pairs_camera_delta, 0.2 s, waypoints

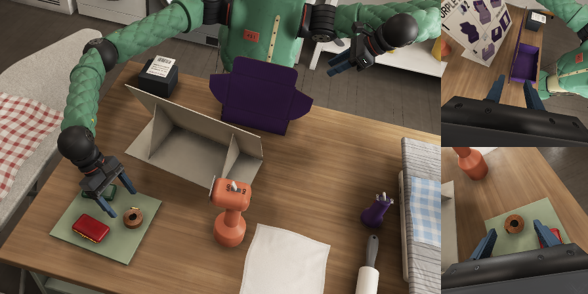R -269 150 1125, 44 77 47, -46 64 -61, 78. L 333 -238 1223, -69 34 63, 24 -72 65, 40. Base. Camera 1060, 9 -65 -75

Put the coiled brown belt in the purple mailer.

R: position x=+3 y=+12 z=+12 | L: position x=+0 y=+0 z=+0 rotation rx=+0.0 ry=+0.0 rz=+0.0 | base forward=+0 left=+0 turn_left=+0.0
